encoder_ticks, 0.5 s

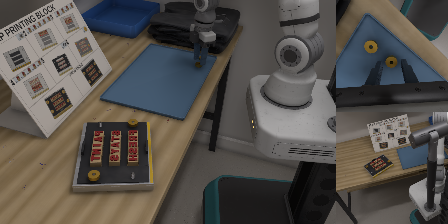R joints 38 17 136 1 26 -68, 342 -216 37, 0 0 -100, -50 87 0, 39. Torso joints 434. Camera 397 988 655, 4 -81 -59, -100 -8 5
2476,2246,3596,2055,2349,1274,39,434

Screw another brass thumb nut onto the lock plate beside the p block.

2475,2247,3593,2052,2350,1279,39,434
